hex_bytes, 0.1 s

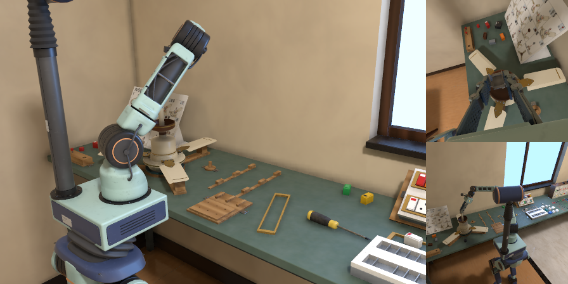R -225 352 1705, -43 82 38, 68 1 74, 31. Base. Camera 689, -1 31 95, 100 3 0

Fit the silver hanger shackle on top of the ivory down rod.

7FC800812800800800D14800800800
